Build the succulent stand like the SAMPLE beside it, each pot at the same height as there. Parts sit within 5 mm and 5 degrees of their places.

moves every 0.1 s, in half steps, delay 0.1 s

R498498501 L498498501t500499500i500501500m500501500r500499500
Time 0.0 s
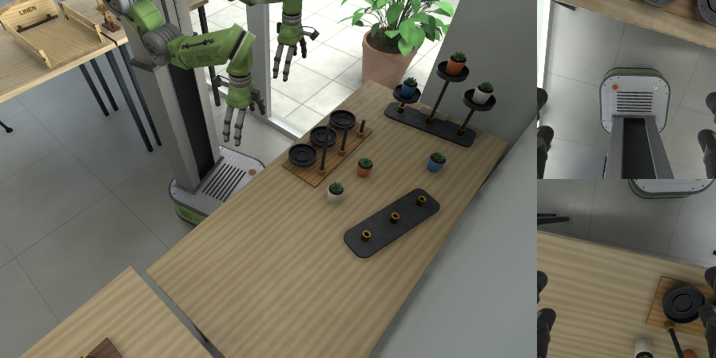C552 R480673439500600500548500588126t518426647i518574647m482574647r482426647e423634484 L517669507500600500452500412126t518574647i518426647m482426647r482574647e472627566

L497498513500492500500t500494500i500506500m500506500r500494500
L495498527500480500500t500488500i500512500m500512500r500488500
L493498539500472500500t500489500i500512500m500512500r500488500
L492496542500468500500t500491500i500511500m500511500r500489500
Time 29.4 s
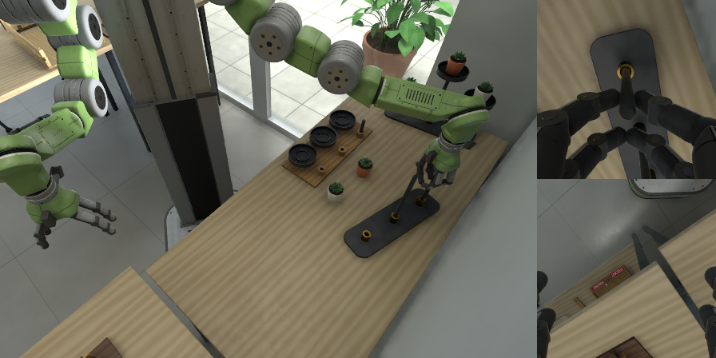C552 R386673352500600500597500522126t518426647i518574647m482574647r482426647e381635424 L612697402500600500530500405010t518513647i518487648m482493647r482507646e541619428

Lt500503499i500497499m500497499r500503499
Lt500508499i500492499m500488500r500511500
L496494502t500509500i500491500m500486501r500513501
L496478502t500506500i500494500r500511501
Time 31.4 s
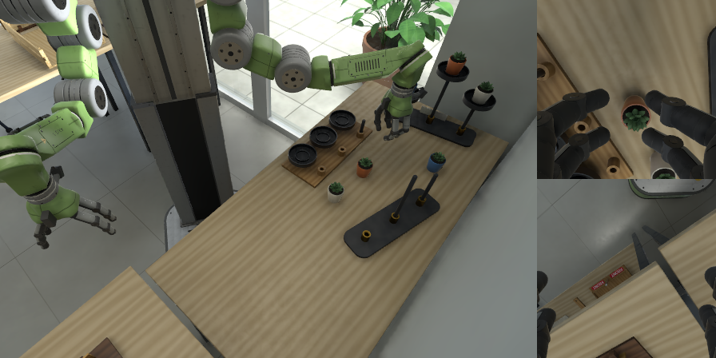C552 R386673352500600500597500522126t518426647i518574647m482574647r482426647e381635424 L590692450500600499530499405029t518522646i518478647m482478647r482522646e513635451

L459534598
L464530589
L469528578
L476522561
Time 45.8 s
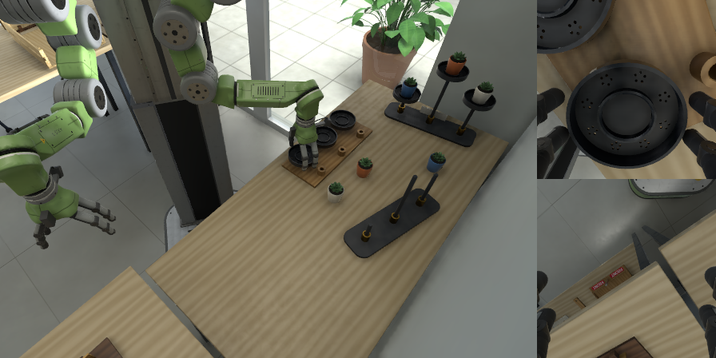C552 R386673352500600500597500522126t518426647i518574647m482574647r482426647e381635424 L526721452500600500530500405099t518557646i518443646m482443646r482558646e451644451

Li500511500m500511500r500489500
Lt500504500i500501500m500502500r500498500
Lt500500502i500511501m500512501r500488501
Lt500491501i500521499m500522499r500477499
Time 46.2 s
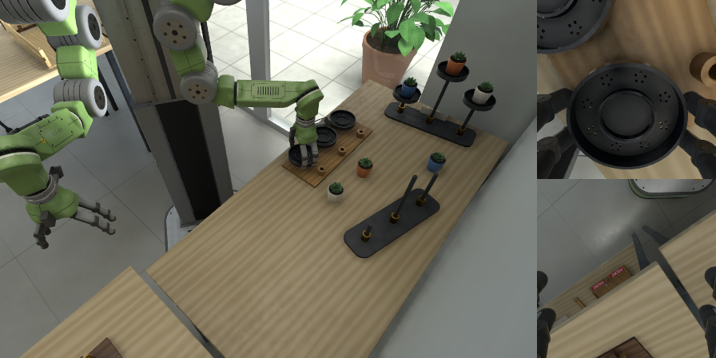C552 R386673352500600500597500522126t518426647i518574647m482574647r482426647e381635424 L526721452500600500530500405089t518554646i518449646m482449646r482552646e451644451

L501498502t500484501i500529498m500529498r500469498
L500484500
L500468500t500486500
L502462499i500526497
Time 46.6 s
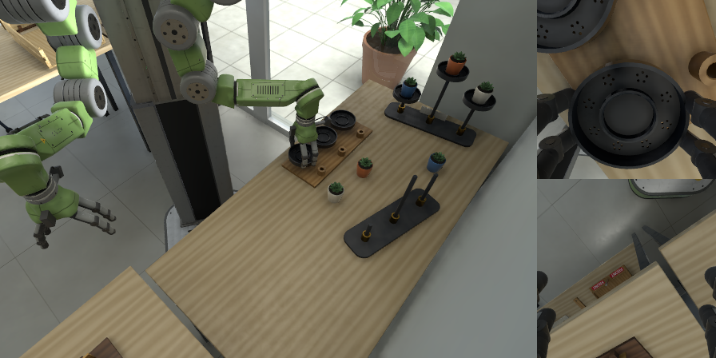C552 R386673352500600500597500522126t518426647i518574647m482574647r482426647e381635424 L526719452500600500530500405085t519553648i518452647m482452647r482552646e451643451

L508464498
L521472492
L539476483
L558476474
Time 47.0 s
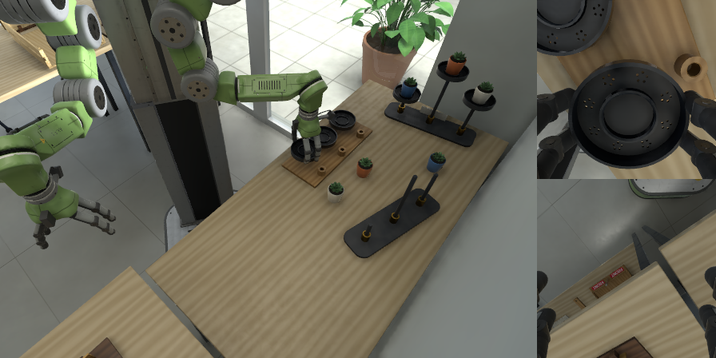C552 R386673352500600500597500522126t518426647i518574647m482574647r482426647e381635424 L529712450500600500530500405085t519553647i518452647m482452647r482552646e452642452

L570474466
L580472454
L582470444
L579470434
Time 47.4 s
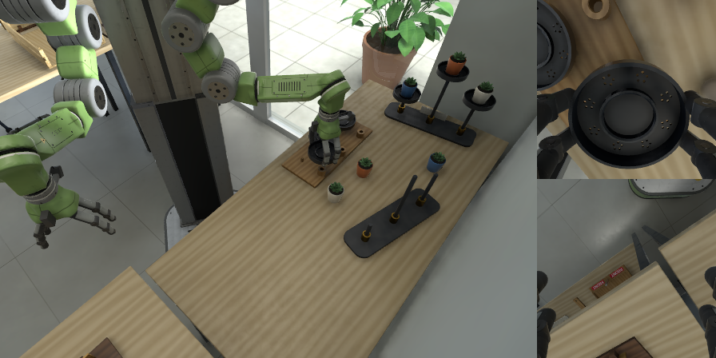C552 R386673352500600500597500522126t518426647i518574647m482574647r482426647e381635424 L544707442500600500530500405085t519553647i518452647m482452647r482552646e465644453

L570472425
L556474415
L539476407
L519478402
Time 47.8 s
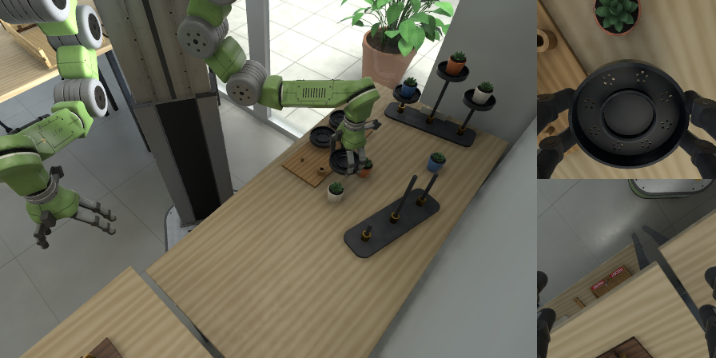C552 R386673352500600500597500522126t518426647i518574647m482574647r482426647e381635424 L558702425500600501530501405085t519553647i518452647m482452647r482552646e483644450

L502482399
L489486405
L485486416
L489486432
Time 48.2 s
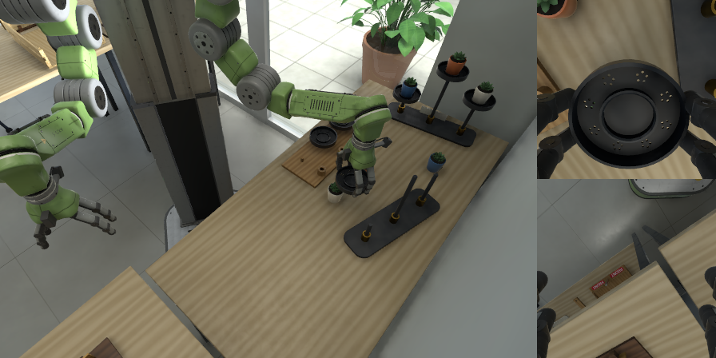C552 R386673352500600500597500522126t518426647i518574647m482574647r482426647e381635424 L558699405500600501530501405085t519553647i518452647m482452647r482552646e491643443

L496488451
L498492474
hold
hold
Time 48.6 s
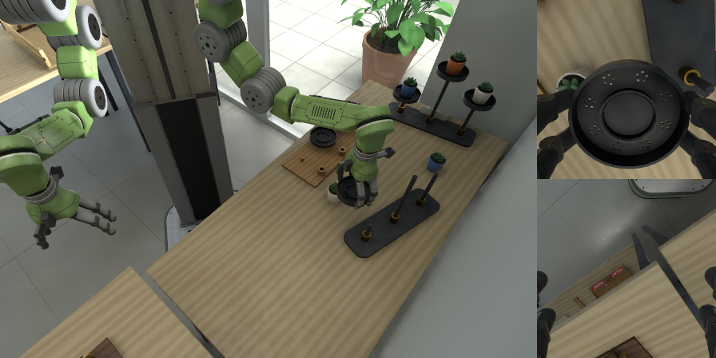C552 R386673352500600500597500522126t518426647i518574647m482574647r482426647e381635424 L557697395500600501530501405085t519553647i518452647m482452647r482552646e495642439

hold
hold
hold
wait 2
L511498477
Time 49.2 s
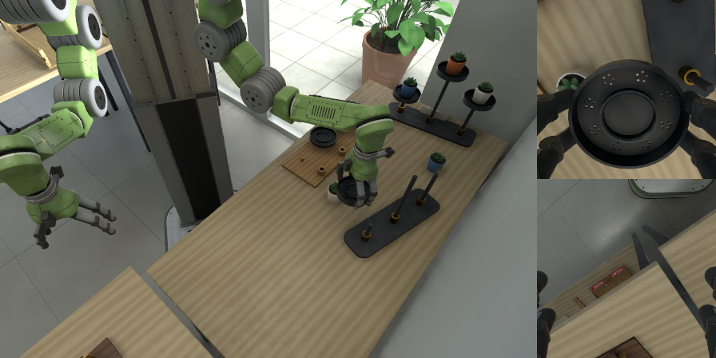C552 R386673352500600500597500522126t518426647i518574647m482574647r482426647e381635424 L557697395500600500530500405085t519553647i518452647m482452647r482552646e495643439

L524498448
L534498428
L535500425
L530502434
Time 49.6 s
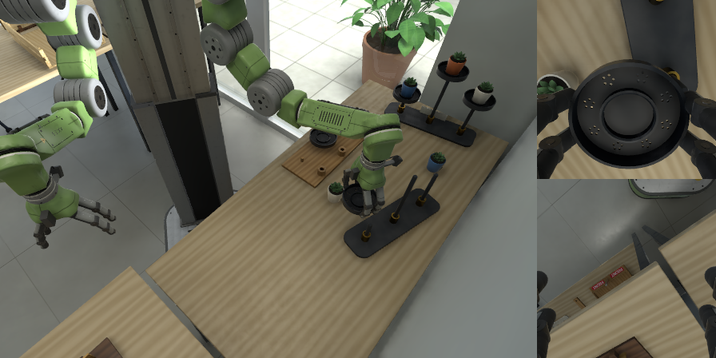C552 R386673352500600500597500522126t518426647i518574647m482574647r482426647e381635424 L562697386500600500530501405085t519553647i518452647m482452647r482552646e501641433

L523502451
L513504471
L505504487
L500510496
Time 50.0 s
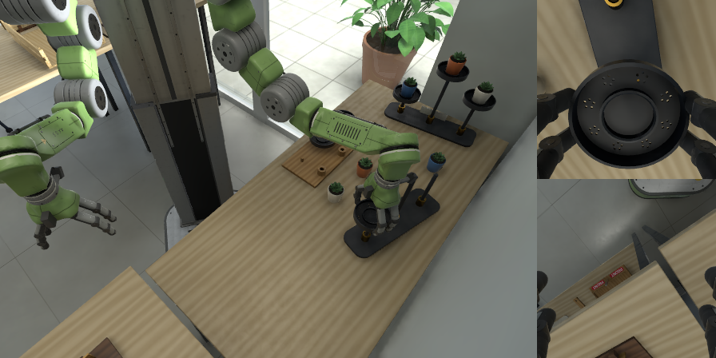C552 R386673352500600500597500522126t518426647i518574647m482574647r482426647e381635425 L567698375500600501530501405085t519553647i518452647m482452647r482552646e508638425

L500514500
L498520501
L498522501
L498524501
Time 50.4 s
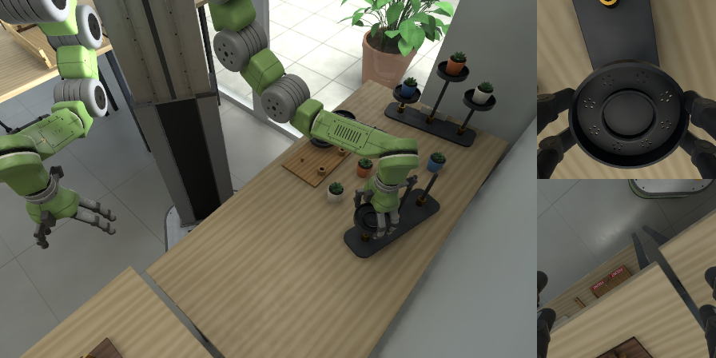C552 R386673352500600500597500522126t518426647i518574647m482574647r482426647e381635425 L567702374500600500530500405085t519553647i518452647m482452647r482552646e509638424

L498524501
L496514502
hold
hold
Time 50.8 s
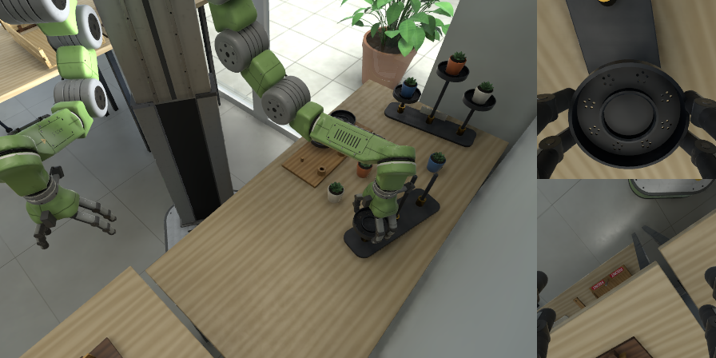C552 R386673352500600500597500522126t518426647i518574647m482574647r482426647e381635425 L567706374500600500530500405085t519553647i518452647m482452647r482552646e509639424

hold
L499500503t500491501i500520499m500520499r500477499
L499498503t500497500i500507500m500507500r500492500
Lt500501500i500499500m500499500r500501500
Lt500501500r500501500
